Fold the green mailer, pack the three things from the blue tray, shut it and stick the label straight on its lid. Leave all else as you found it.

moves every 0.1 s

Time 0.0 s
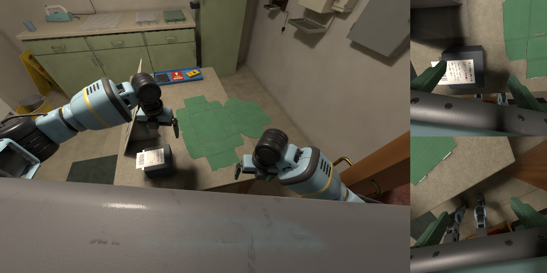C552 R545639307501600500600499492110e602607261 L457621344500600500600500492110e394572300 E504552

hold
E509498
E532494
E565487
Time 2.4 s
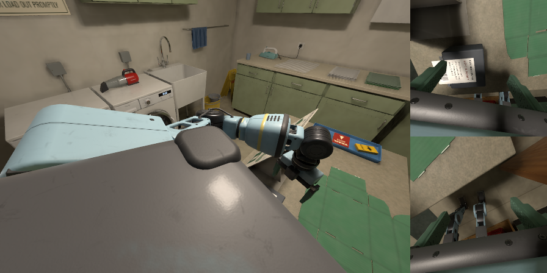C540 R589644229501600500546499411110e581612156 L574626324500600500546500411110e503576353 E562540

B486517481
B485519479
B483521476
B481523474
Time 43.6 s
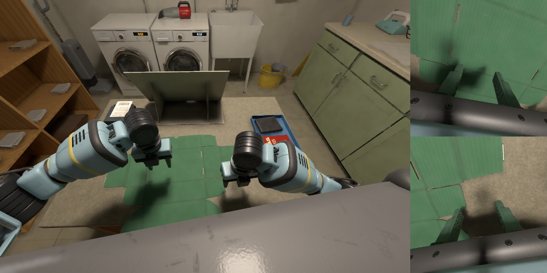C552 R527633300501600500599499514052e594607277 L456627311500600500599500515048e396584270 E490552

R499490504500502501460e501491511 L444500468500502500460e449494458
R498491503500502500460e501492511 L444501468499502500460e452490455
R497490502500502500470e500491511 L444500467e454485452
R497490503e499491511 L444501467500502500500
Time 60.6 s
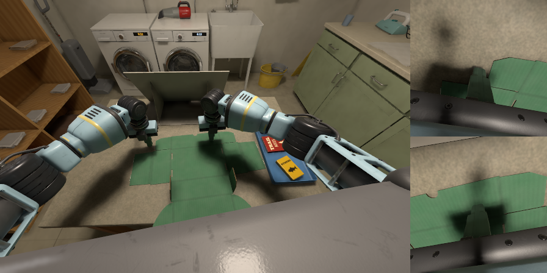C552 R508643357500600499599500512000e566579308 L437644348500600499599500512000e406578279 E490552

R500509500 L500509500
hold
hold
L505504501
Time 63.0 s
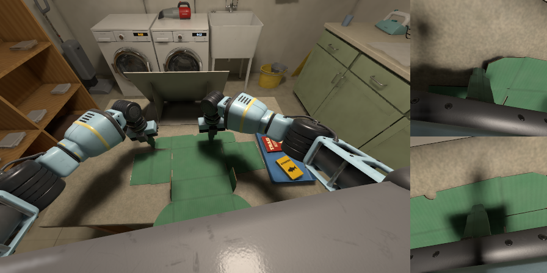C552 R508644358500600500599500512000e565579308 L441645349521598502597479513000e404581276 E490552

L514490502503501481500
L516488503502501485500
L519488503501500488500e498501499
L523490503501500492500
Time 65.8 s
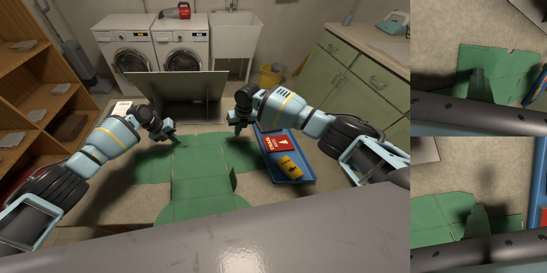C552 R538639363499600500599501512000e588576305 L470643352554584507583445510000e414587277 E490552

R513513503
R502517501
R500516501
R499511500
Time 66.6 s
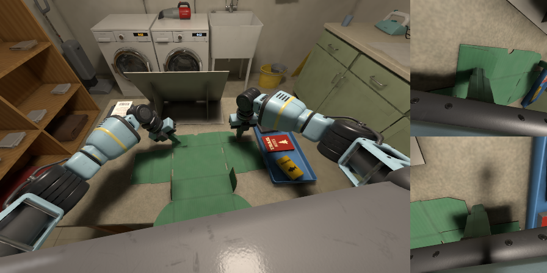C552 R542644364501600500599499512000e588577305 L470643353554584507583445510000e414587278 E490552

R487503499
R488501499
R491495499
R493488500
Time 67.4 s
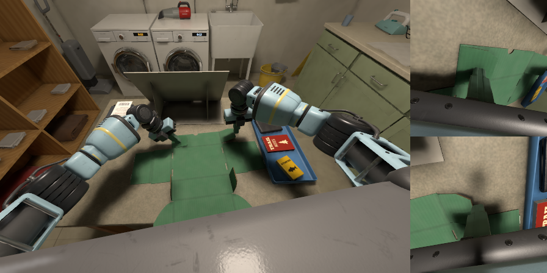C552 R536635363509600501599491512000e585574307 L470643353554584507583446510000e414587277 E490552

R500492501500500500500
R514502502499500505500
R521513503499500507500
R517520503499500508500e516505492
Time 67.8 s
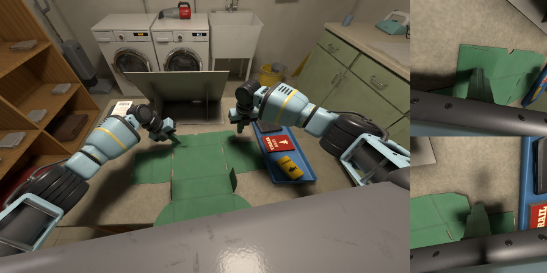C552 R541636363504600501599496512000e589574305 L470643352554584507583445510000e414587277 E490552

R507524502499500508500
R498521501499500507500
R490513499499500507500
R486504499499500507500
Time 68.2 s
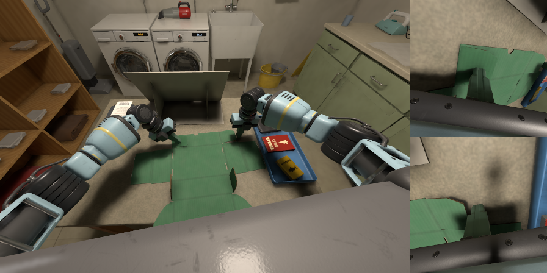C552 R541644363493600499599507512000e591578303 L470643352554584507583445510000e415587277 E490552

R485499499498500511500
R488496499498500516500
R488492499498500519500
R486490499498500519500
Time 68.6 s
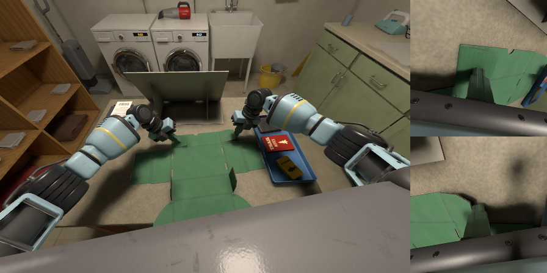C552 R536641363469595496594531511000e593580301 L470643353554584507583446511000e414587277 E490552

R483489499498500516500
R481489498498500512500
R479491498499500508500
R480491498499500505500
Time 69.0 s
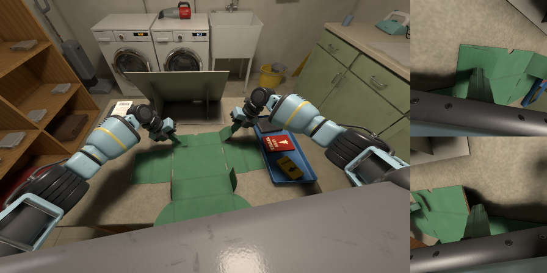C552 R529636362455589495588546511000e594581300 L470643353554584507583445510000e415587277 E490552

R479494498499500505500
R478496498499500505500
R474498497499500504500
R471500497e487501505
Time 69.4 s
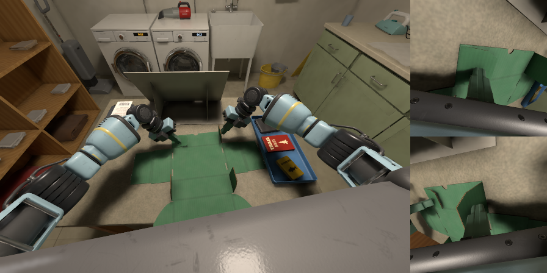C552 R520634361450586494586551510000e590583301 L470643353554584507583445510000e414587277 E490552

R473506497500500502500e487503504
R478512498500500503500
R485515499500500503500
R490513500500500502500
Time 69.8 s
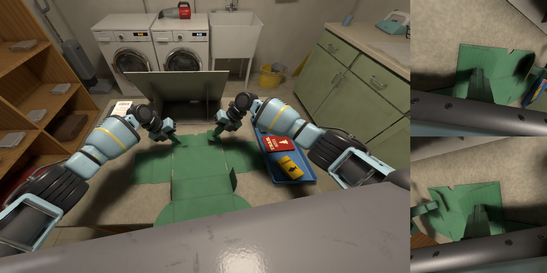C552 R510639360446584494584554510000e585585301 L470643352554584507583445510000e414587277 E490552

R494511500
R496510500
R498507500
R499503500 L501504500500500501500
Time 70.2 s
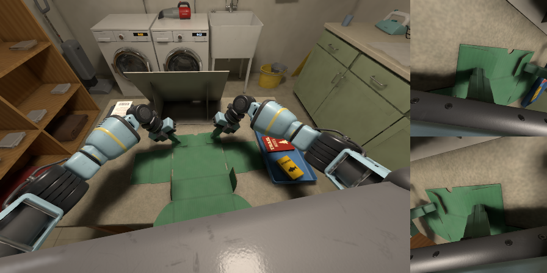C552 R509641360446584494583554510000e583586301 L470643353554584507583446510000e414587278 E490552

R502494501500500497500 L498489500499500507500
R504484501500500493500 L493472499498501513500e493478510
R507475502501500490500 L486459499498502517500e492469513
R509473500502500489500 L482460497499506519540e495468514
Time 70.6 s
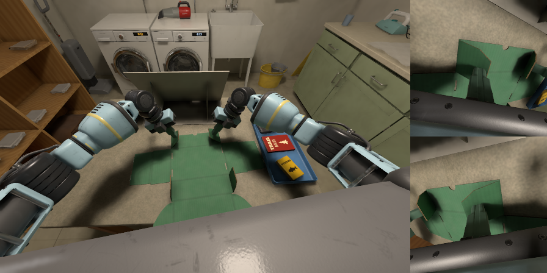C552 R511634360456589495589545511000e584582303 L466630352536593504593464509000e412580281 E490552

R512474500501500487500 L485472497501517517540
R513474501502499487540 L490481498503529513540
R509478498504494490540 L494490499504539510529
R504485492506488494540 L496496499505544508500
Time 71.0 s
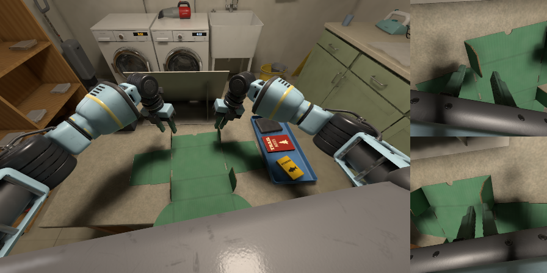C552 R515623359471596498594529518020e585574306 L462623351518598497591482463046e414570285 E490552

R496491487508482499540 L497498499505546507500
R490496483509477503540 L497497500505547506500
R487498481509475505540e510502496 L497497500505547506500e504488505
R488499481510475505534e510501496 L497498500505546506500
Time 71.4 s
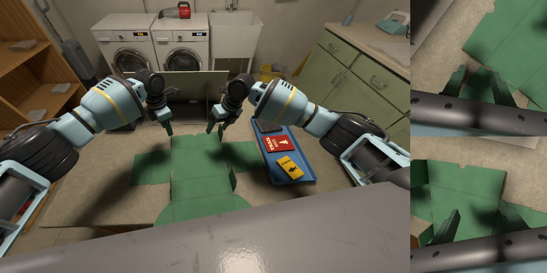C552 R512621353468595500584528547071e589574305 L461621351508600496554493416046e417566288 E490552

R488498480510474506500 L498498501504547505500
R487499479510474506500 L499498500503547502500
R487498480510475505500 L499499499500547499500
R487498480510475505500 L499500499498547496500
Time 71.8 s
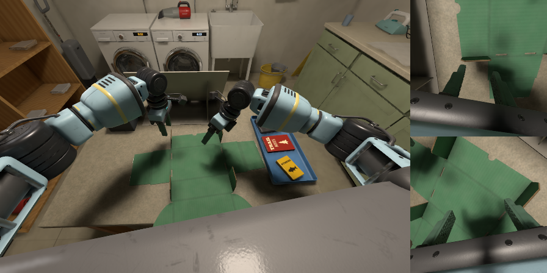C552 R505620343460592501552522582090e592576303 L460621351502600497478497402046e417563288 E490552

R487498481509475505500 L500501499497547495500
R488498480509475505500 L500500499496547495500
R488498479510475505500 L500500499496547496500e510493504
R488499479510475505500 L500500498496548495500
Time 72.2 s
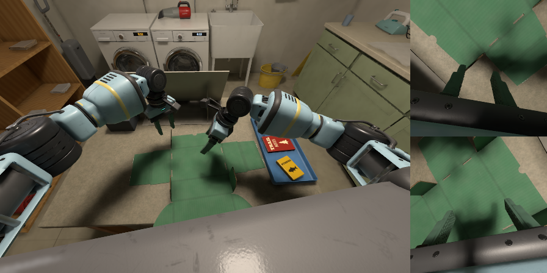C552 R501619335455589498521512597090e594577302 L460621350504599489425496433046e420561289 E490552

R488498480510475505500 L499500498497548495500
R488498482509476505500 L499500499497544495500
R493499488506485503500 L499500500498528497500
R498500496502495501500
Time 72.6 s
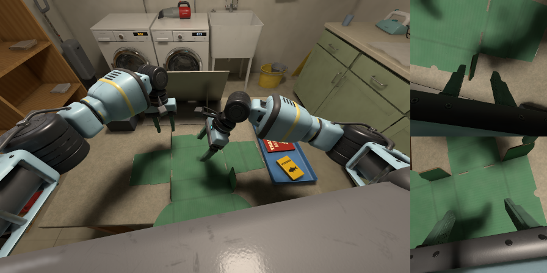C552 R496618328450587494488500599090e593579301 L460620350502598482401500488046e425560291 E490552

L500500500
hold
hold
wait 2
L500499499
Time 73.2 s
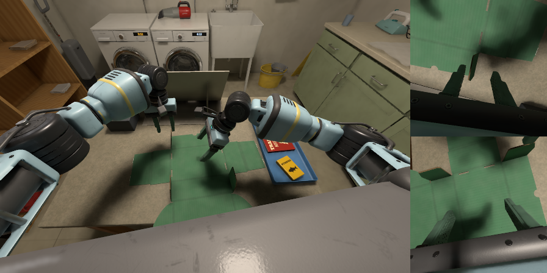C552 R496618328450587494488500599090e593579301 L460620350502598483401500488046e425560291 E490552

hold
hold
hold
R499521500e499505497 L498508500
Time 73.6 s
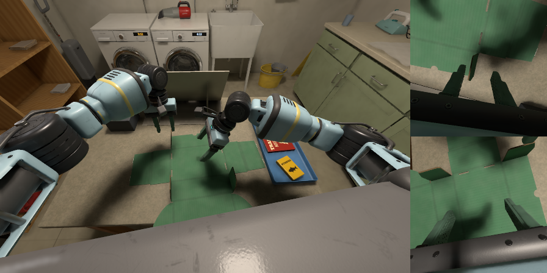C552 R496619328450586494488500599090e593579301 L460620350502598483401500487046e424560291 E490552

R498542500500499500500 L496516499500499500500
R498549500 L497519499
R498544500 L498517500
R499535500 L500516500
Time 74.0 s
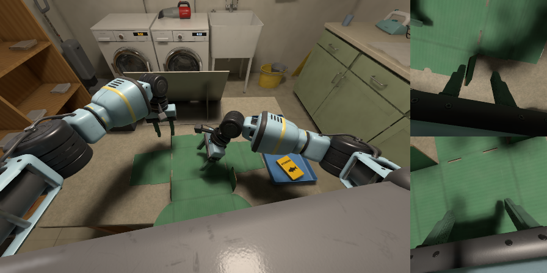C552 R495639328450587493487500599090e591586298 L459628350503598483401500487046e425564290 E490552

R500527500 L500515500
R500514500500500500500 L500509500
R500508499
hold
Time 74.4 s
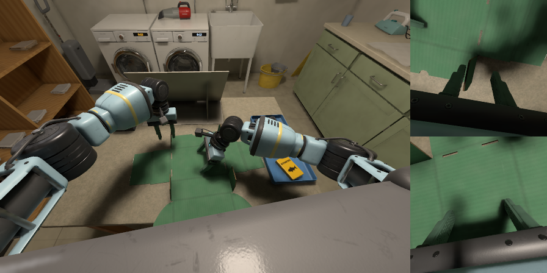C552 R495643329450586494487499599089e590588297 L458631350502598483401500487046e426566290 E490552

L500501501500500500460
L500500501500500500460
L500500501500500500460
hold
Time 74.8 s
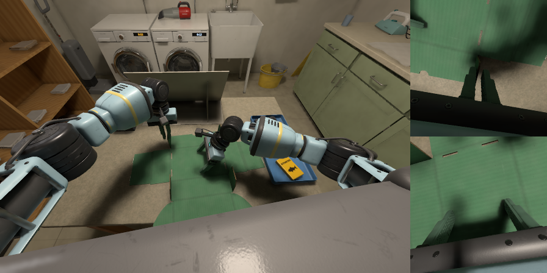C552 R495643329450586494487499599089e590588297 L459632350502598483401500487005e426566290 E490552

hold
hold
hold
hold
L497499499504499502500
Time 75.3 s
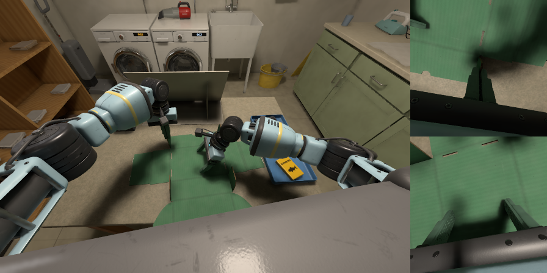C552 R495643329450586494487499599089e590588297 L459631350503598483401501487002e426566290 E490552

L497498496510499503506e469499494
L497498493515500504500
L497498492518500504500
L498499490520500504500
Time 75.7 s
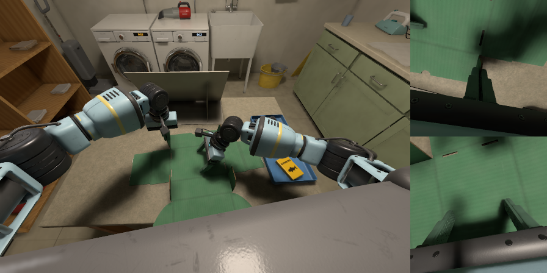C552 R495643329449586494487499599090e590588297 L459630347500600504401500487003e411566286 E490552

L498500487523500505500
L499502484527500505500
L500505482529500505500
L500508481530500506500e482512485
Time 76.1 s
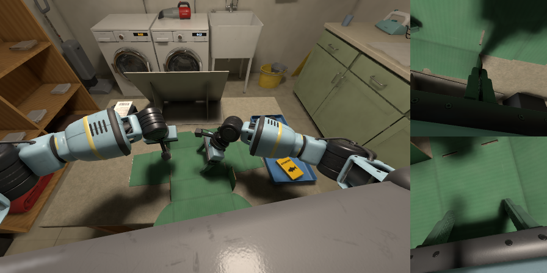C552 R495643329449586494486499599090e590588297 L460630341495590544401501487003e397569279 E490552

L501511480520499504500e490510491
L501515481507499502500
L500518483499500501506
L499520484
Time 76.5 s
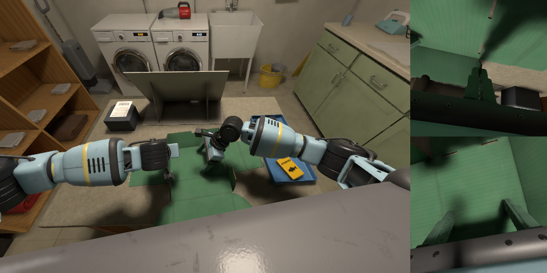C552 R495642328449586494486499599090e590588297 L461633334493579561401501487003e394572275 E490552

L499520487
L498519490
L498518493
R502506500499500499496 L497516495
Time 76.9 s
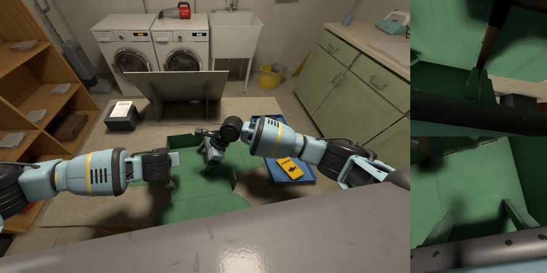C552 R495642329449586494486499599090e590588297 L462638329493579561401501488003e394576274 E490552

R506491502 L497512498
R511471503499501498496
R515454506500501498496e514475508
R518455506499499495500e511472510 L498503500499499501500
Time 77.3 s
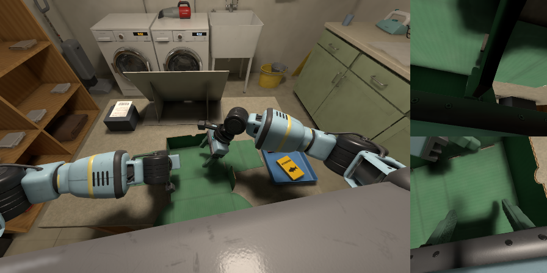C552 R499631329451587494487500599082e594583298 L462640328493580560401501487003e395577273 E490552

R527465509496498486500
R536476512494497476500
R544482515493497469500
R547484515492496465500
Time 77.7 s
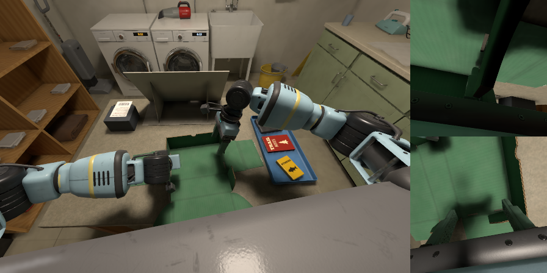C552 R511620333474596487485510598082e592570306 L462641328492580560401500487003e395577273 E490552

R533489510493497475500
R513496504497499489500
R503501501
hold
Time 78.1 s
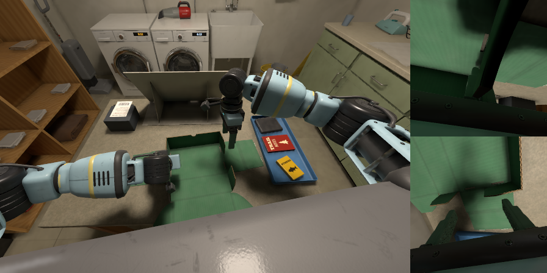C552 R522616337502598479487521597082e587565309 L462641328492580560401500487003e395577273 E490552

hold
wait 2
R499502501
hold
hold
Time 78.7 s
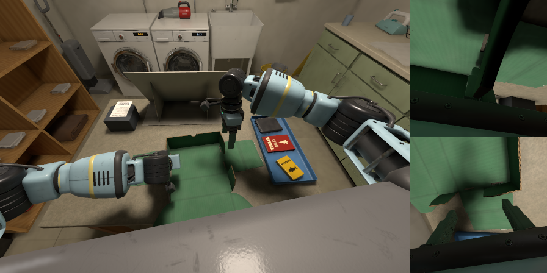C552 R522617337503598479487521597082e586565309 L462641328492580560401500487003e395577273 E490552

hold
R500510500
R500519500
R500520500
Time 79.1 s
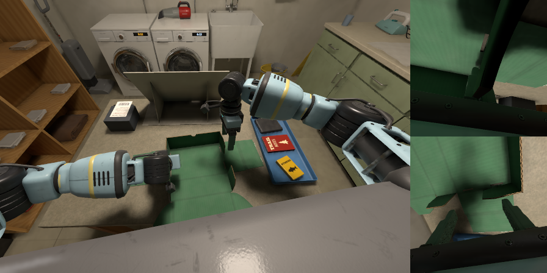C552 R522621337502598479487521597082e586567309 L462641328492580560401500487003e395577273 E490552

R500514500
R500509497
R501510495
R501510493
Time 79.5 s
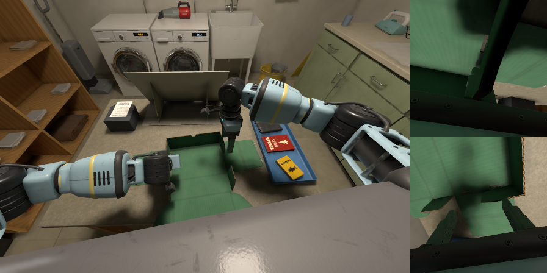C552 R522623337502598481487519597081e587569308 L462641328492580560401500487003e395577273 E490552

R501511493
R501510494
hold
hold
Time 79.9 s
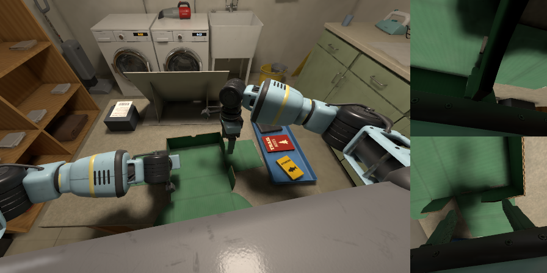C552 R522624336501598483488517598082e588569308 L462641328492581558401501486003e395577273 E490552

R501509495 L499499501502500501537
hold
hold
hold
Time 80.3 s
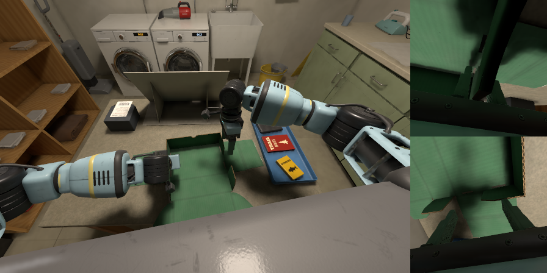C552 R522624335502598482487518598081e588569308 L461641328492580559401500486025e395577273 E490552

L501501501
hold
L500498500500500500504
L500482497
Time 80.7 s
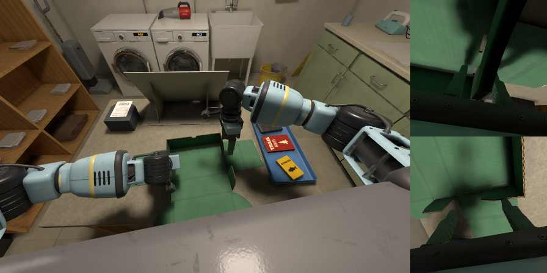C552 R522624335502598481487519597080e588569308 L462641328492580559401500486040e395577273 E490552

L500465493501500500500
L501462488504500501500
L502471482507500502500
L503484474514499503500
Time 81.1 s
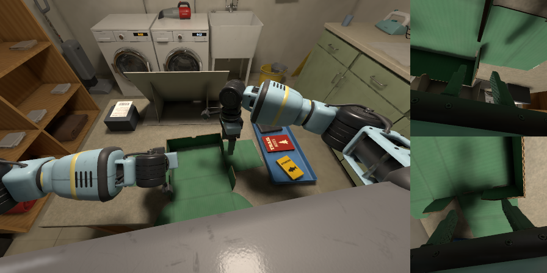C552 R522624335502598481487519597080e588569308 L462628324491578563401500486044e392572274 E490552

L505496466521499504500
L507502460525500504500
L507504460525500504500
L506509469521499503500
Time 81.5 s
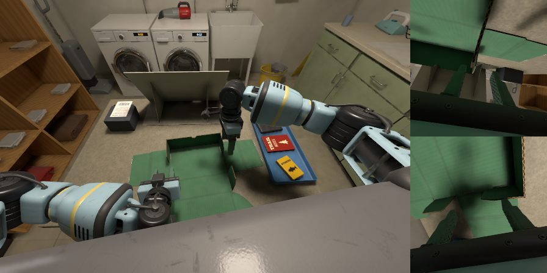C552 R522624335502598481487519597080e588569308 L464625306487550585401499485044e397583271 E490552

L504514480515499502500e515526491
L502520494508500501500e506523486
L501523503503500501460e500519484
L500516505500500500460e499511490
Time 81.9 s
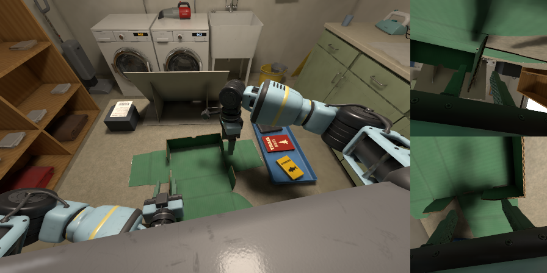C552 R522624335502598481487519597081e588569308 L465633301485537592401500484041e400593266 E490552

L500505503499500500460e499502497
hold
hold
L498501501500500500500
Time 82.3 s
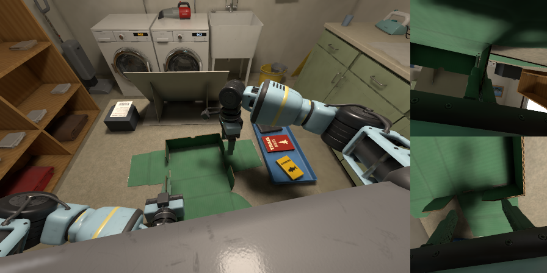C552 R522624335502598481487519597080e588569308 L466634302486538591401500484003e400594265 E490552

hold
hold
hold
L499500502495500500500
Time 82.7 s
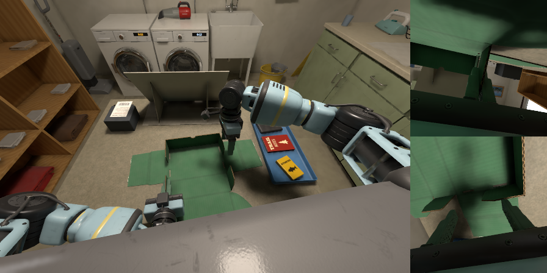C552 R522624335502598481487519597080e588569308 L465634302486538591401501485003e400594265 E490552

L499500505489500499500
L498500508481499498500
R501507500 L498500510475499496500
L497502513470499495500e488485503
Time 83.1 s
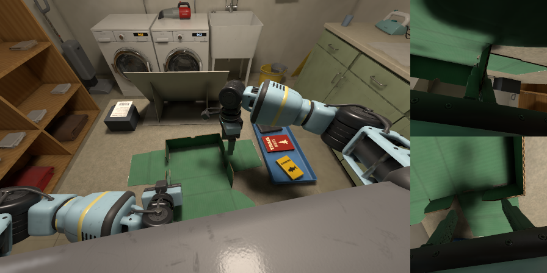C552 R522625335502598481487519597080e588569308 L465634305489564576401500485003e396589266 E490552

L497504514467499495500
L497506514466498495500
L497508513465498495500
L497510513463499495500
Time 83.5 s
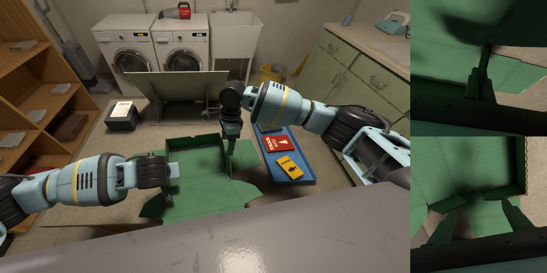C552 R522625335502598481487519597080e588569308 L464635311495593535401500485003e393581270 E490552

L497512512462499494500
L498514511462498495500
L499515510463498495500
L500514508469499496500
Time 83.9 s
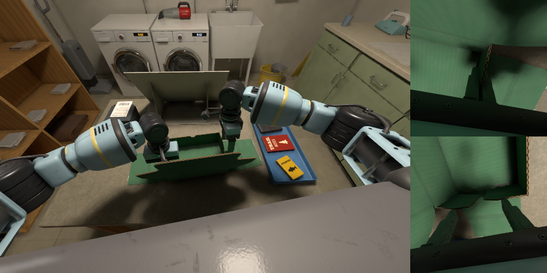C552 R522625335502598481487519597080e588569308 L463638315503599487401501485003e401579276 E490552

L500513506477500497500
R501508502501500499500 L500510504485500498500
R500511505508499500500e505499498
R500513505512498501500
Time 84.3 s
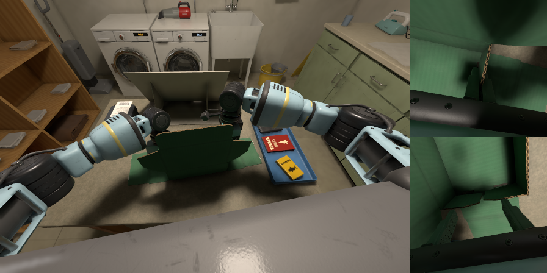C552 R522626336501599490485510598080e589569308 L463641317506593463401501484003e409579280 E490552

R500513503512499502500
R501512501508500501496 L499505500500500501500
R501510501504500500500
R501511500502501499496
